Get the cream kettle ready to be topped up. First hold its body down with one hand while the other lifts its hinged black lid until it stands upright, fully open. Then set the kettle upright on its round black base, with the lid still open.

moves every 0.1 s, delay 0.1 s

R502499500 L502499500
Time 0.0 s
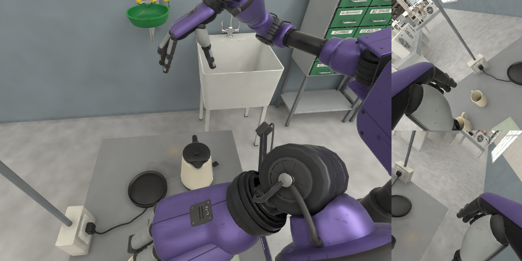C547 R489625461500600500400500492168t526482716i537682718m507683719r478684713l451681680e596620534 L494637292500600500600500508168t526519716i537318718m507317719r478316713l451319680e576600188

R501502500e489509491 L501502500e494515505
R501508500e485520489 L501509500e491534510
R500518500e483532487 L501519500e488550513
R500525500e483537487 L500526501e488558514
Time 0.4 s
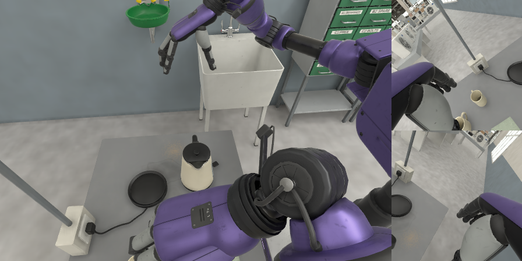C547 R490628461500600500400500492168t526481716i537682718m507683719r478684713l451681680e595623534 L494640292500600500600500509168t526519716i537318718m507317719r478316713l451319680e575606189

R501528500e484538488 L500529501e489558515
R502525500e484535488 L502526501e489552514
R501522500e483532488 L502522501e490545514
R501521500e483531488 L501521501e490543514
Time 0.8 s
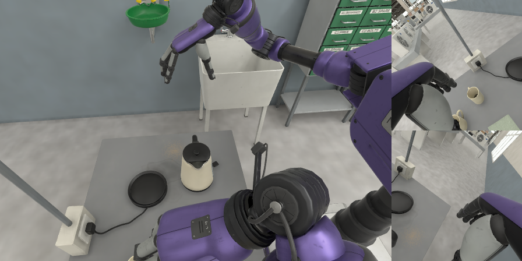C547 R489640461500600500400500492168t526481716i537682718m507683719r478684713l451681680e593638532 L494652292500600501600500509168t526519716i537318718m507317719r478316713l451319680e572628192

R501521500e483531488 L501521501e490543515
R501520500e483532488 L502520501e490545516
R502515500e481530487 L502515501e489542517
R503508500e482523487 L502508501e490535518
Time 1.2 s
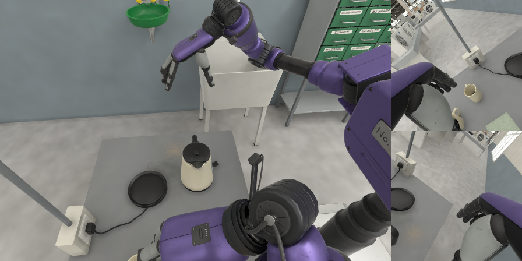C547 R489649461500600500400500492168t526481716i537682718m507683719r478684713l451681680e590651531 L494661292500600501600500509168t526519716i537318718m507317719r478316713l451319680e569646197

R502500500e485512488 L502500501e493522516
hold
hold
R501501500
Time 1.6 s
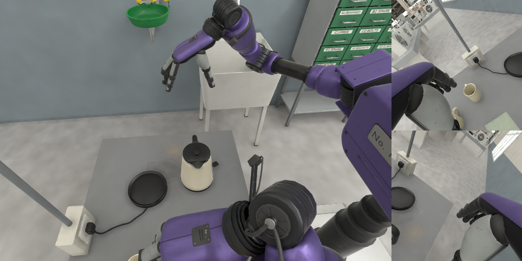C547 R490650461500600500400500492168t526481716i537682718m507683719r478684713l451681680e587657529 L494662292500600500600500509168t526519716i537318718m507317719r478316713l451319680e566656201

hold
hold
Ri497500500m500478499r500492501l500499500
Ri494500500m500431482r500452497l502474510
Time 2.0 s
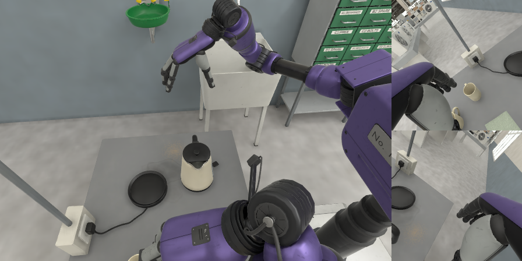C547 R490650461500600500400500492168t526481716i537682718m507683719r478684713l451681680e587657528 L494662292500600500600500509168t526519716i537318718m507317719r478316713l451319680e566656202

Ri491500499m502402441r502397459l509421502
Ri493500499m504422417r504400415l512392460
Rm503464433r510443409l510419420
Rr505488451l508470426
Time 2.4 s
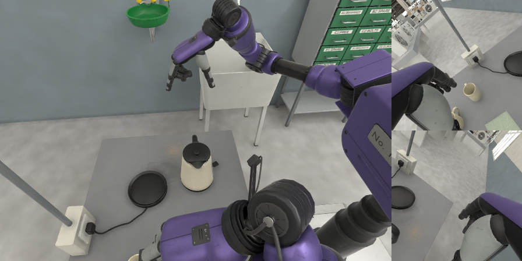C547 R490650461501600501400501492123t526481716i527682717m510579648r484572650l458578663e587656528 L494663292500600500600500509168t526519716i537318718m507317719r478316713l451319680e566655202

Rm501499491r500499488l502498466
Rr500500495l502501491
Rm500500499r498501494l502501496
hold
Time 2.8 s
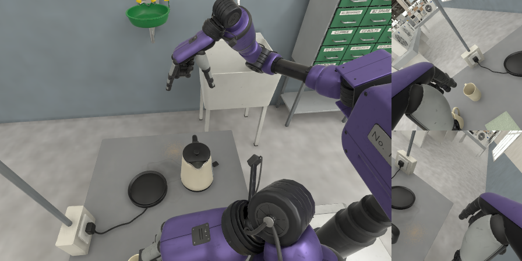C547 R490650461500600501400500492122t526481716i527682717m511576630r484570619l463566608e587656528 L494663292500600500600500509168t526519716i537318718m507317719r478316713l451319680e566655202

hold
hold
hold
hold
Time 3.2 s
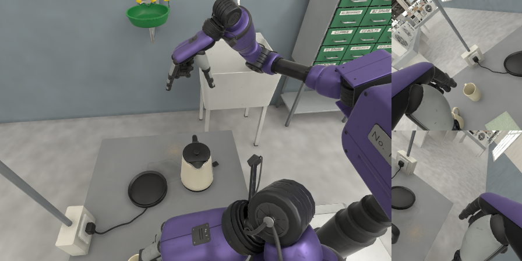C547 R490650461500600500400500492122t526481716i527682717m511576630r482570616l462568605e587656529 L494663292500600500600500509168t526519716i537318718m507317719r478316713l451319680e566655202

hold
hold
hold
hold
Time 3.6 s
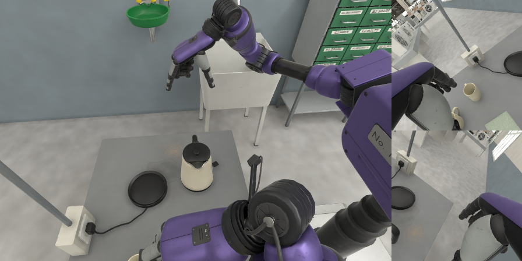C547 R490650461500600500400500492122t526481716i527682717m511576630r482570616l462568605e587656529 L494663292500600500600500509168t526519716i537318718m507317719r478316713l451319680e566655202

R502499495t500508502i499484502e493500494 L498501510503502499500t500492501i500508501m500508500r500508500l500506503e500499500
R503499488499500500500t500512501i499481502e493497495 L493503522506504498500t500497501i500504501m500501500r500506500l500504502e500493499
R503499482t500512501i500483501e492493495 L488504532510505498500t500484504i500509502m500507500r500508500l500505503e499490499
R503499479499500500500t500511500i500488500e493490496 L486505539513506498500t500494500i500505500m500505500r500504500l500501500e498501504
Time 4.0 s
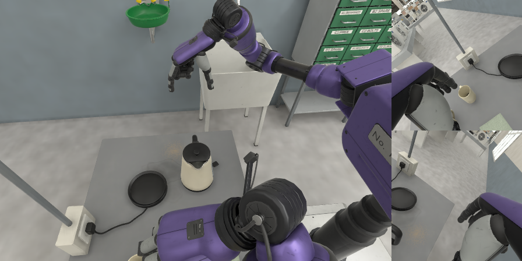C547 R490650457501600500400501492103t527491718i526665719m511576630r482570616l462568605e587655529 L492664298503600505600497504166t526514717i537323719m507321719r478322713l451324682e566653201

R504499474498500500500t500511500i500488500e491491495 L485507542515507498500t500496500i500504500m500505500r500505500l500504502e497517512
R504499470497500501500t500512500i500487500e486497489 L485508544517507498500t500502498i500501499m500505500
R505500468497500501500t500512500i500488500e484500487 L485510543518507498500t500497501i500502500r500502500
R505499466497499500500t500511500i500495500e486495489 L486511541518507498500t500483502i500509501m500506500
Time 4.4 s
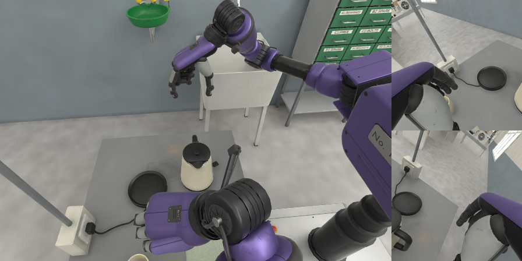C547 R491651446500600498400500492082t527505718i526649719m511576630r482570616l462568605e584650528 L486667318512596524599489491153t527507718i537329720m507328719r478327713l451327684e564655207

R505499465496499500500t500511500i500495500e485496487 L488511538517506498500t500496500i500501500m500501500l500498499
R505499465496499500500t500511500e482502483 L489510537518506499500t500493500i500503500m500502500l500500501
R506502465496499500500t500505500i501490500m500500498r500500498l501501498 L490512535518506499500t499511498i500495499m500498500
R505502465496500500500t500501500i500499500m501500500r501500500l501500499 L490513533517505498500
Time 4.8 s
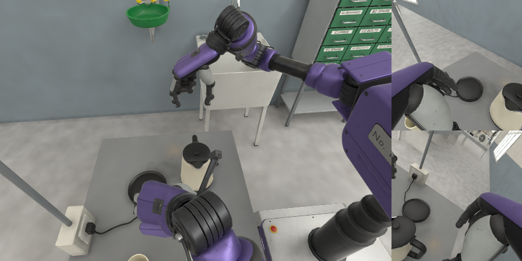C547 R493651430501600494400500492065t527519718i526643719m511576630r482570616l462568605e579648523 L481672336524587543596486475140t527498719i537333720m507331719r478328713l451326684e563665215

R505502466496500499500t500504500i500496500m500500499r500500499l501500499 L492513530517505498500
R505502467496499499500t499502500i499505500m500500501r500500501l500500501 L493512529517505498500
R505503466495499500500t500502500 L494514527517505497500
R504504466495500500500 L495515524517505497500
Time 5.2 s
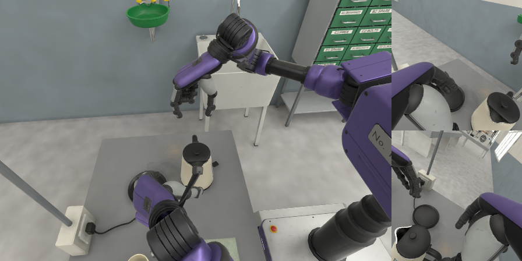C547 R494652415501599489400500492061t526521718i526641719m511576630r483570615l463568604e572650516 L478676350535574558591488460151t526506718i537330719m507329719r478328713l451330685e564677223

R504505470496500499500i500501500 L497515522517505497500
R504506473496499499500 L498514520516505497500
R504507477495499500500 L499515518516505496500
R504507481494500500500 L501515517515504496500
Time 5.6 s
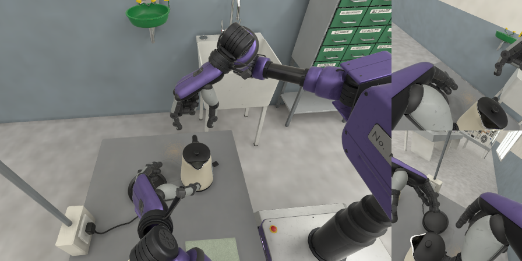C547 R495655402502599484400501492063t526521718i526643719m511576630r483570615l462568605e566652509 L477682360547556568584493447151t526506718i537330719m507329719r478328713l451330685e566688233

R503507486494500500500 L502514514513504496500
R503508489495500500500 L502511511511503497500
R502508495496500500500 L503510509507501498500
R502506498496499500500 L505508507503500499500
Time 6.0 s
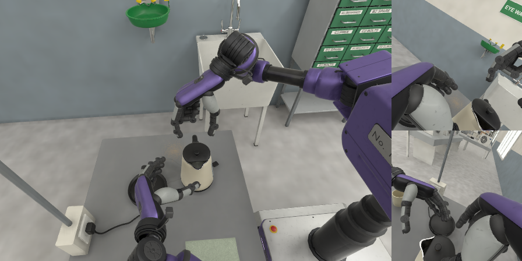C547 R496659395502597477400500492063t526521718i526643719m511576630r483570615l462568605e566657507 L478686366556539573579500439151t526506718i537329719m507329719r478328713l451330685e568695244

R502503499 L504504504501499499500
R502500500499500500500 L502500502500499500500
hold
hold
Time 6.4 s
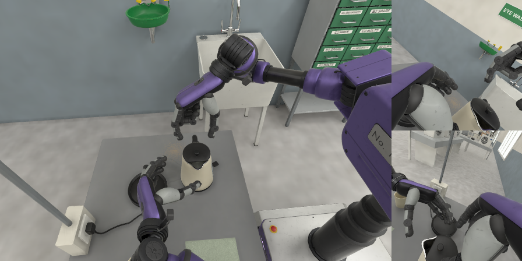C547 R496661395502597474400500492063t526521718i526643719m511576630r483570615l462568605e568660509 L478688368556537574579500439151t526506718i537330719m507329719r478328713l451330685e570698246

hold
hold
Re498500497 L502499499
R502498500 L502498499
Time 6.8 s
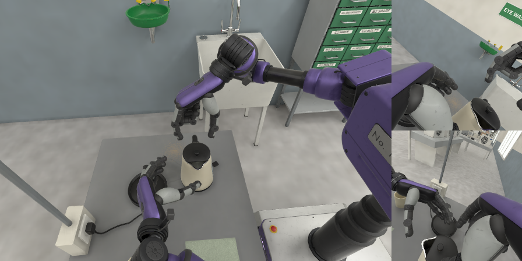C547 R496661395502597474400500492063t526521718i526643719m511576630r483570615l462568605e568660509 L478688368556538574580500439151t526506718i537330719m507329719r478328713l451330685e570698245

L502498500
hold
hold
hold
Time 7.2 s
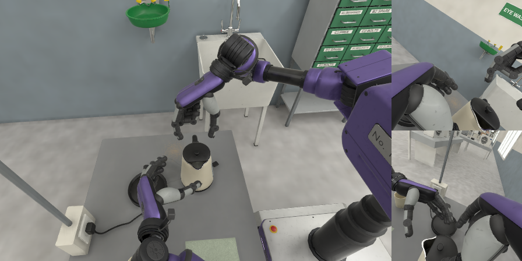C547 R496660395502597474400500492063t526521718i526643719m511576630r483570615l462568605e568659509 L479688368556538574580500439151t526506718i537330719m507329719r478328713l451330685e570698245

R501500499t500508500i500492500 L503501507500503500500
R501502499t500512500i500488500 L505504515500506500500
R501505499t500512499i500488498 L508508525500510500500e483472532
R502507498t500510492i501488488 L511510529499512500500e479461533
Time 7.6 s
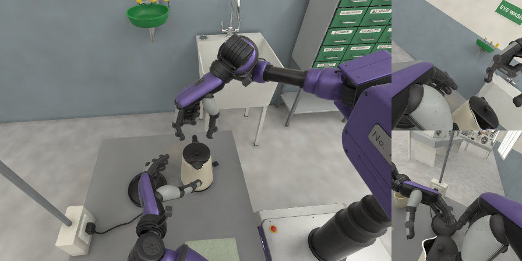C547 R496661395502597475400500492049t527530718i526634719m511576630r483570615l462568605e568659509 L480690372561537570575500434151t526507718i537330719m507329719r478328713l451330685e569696249

R502507498t500509486i502488480 L514511530499512500500e481457532
R502507498t500506487i502489482 L517511528499510501500e483460533
R502508498t500500496i501497491 L520511524498509502500e487464531
R501509497t500499500i501497497 L521510521498508502500e491467531
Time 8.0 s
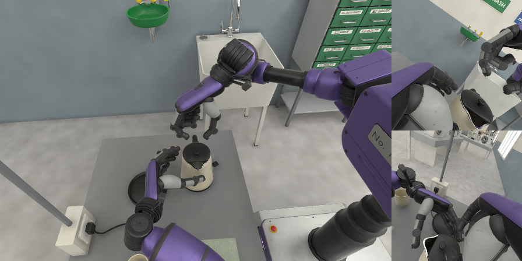C547 R496665394502597475400500492030t527541704i529619699m511576630r483570615l462568605e569661509 L487695384575535556560501420151t526507718i537329719m507329719r478328713l451330685e562682262

R501509497t501504495 L521509517498507501500e494472531
R502509497t502506490 L521508515498506501500e496477530
R502510497t502506491i500499500 L520507512498505501500e499481526
R501509497t501503496 L518505509498504501500t500496500i500504500m500504500r500504500l500504502e500483524
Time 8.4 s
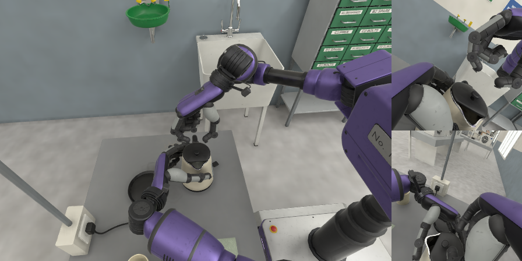C547 R496670393502597475400500492026t528545698i529617698m511576630r483570615l462568605e569663510 L496700391581536546549500413151t526507718i537329719m507329719r478328713l451330685e559673271

R502507497 L516504507498503501500t500495500i500505500m500505500r500505500l500505502e501486521
R502506497t500500502 L514504506499502501500i500505500m500505500r500505500l500505502e501490519
R501506498t499501502i500496499m500500498r500500498l501500498 L511503504t500495500i500505500m500505500r500505500l500505502e500493517
R501506498t500501500i500499500m500499500r500500501l501500500 L509501502500500501500t500495500i500505500m500505500r500505500l500506502e500494516
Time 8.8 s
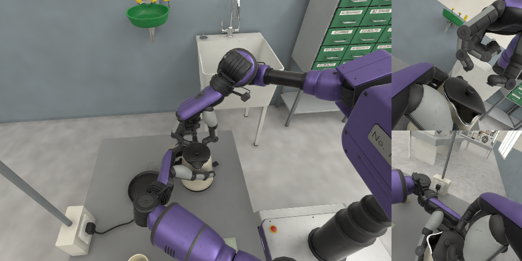C547 R496673391502597475400500492025t529546697i529617698m511576630r483570615l462568605e570665510 L502703394583537541545500410141t526502718i537335719m507334719r478333713l452339689e559672273

R502505498t500505498i500497499m500500499r500500499l501500499 L507500500i500505500m500505500r500505500l499502501e500493516
R502505498t501501498i500501500m500500501r500500501l500500501 Lt500496500i500505500m500505500r500505500e500492517
R502504499 Lt500496500i500505500m500505500r500505500l499497499
R501503499 Lt500496500i500505500m500505500r500505500
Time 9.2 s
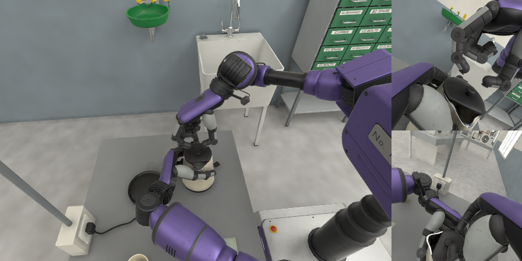C547 R497676391502597475400500492021t529549695i529615697m511576629r483570615l463568604e571667510 L503703394583538541544500410129t526496718i536342719m507340719r478340713l452342690e559672272

R501502499 Lt500501500i500505500m500505500r500505500
Li500505500m500505500r500505500
R501500500 Li500505500m500505500r500501500
Li500505500m500505500
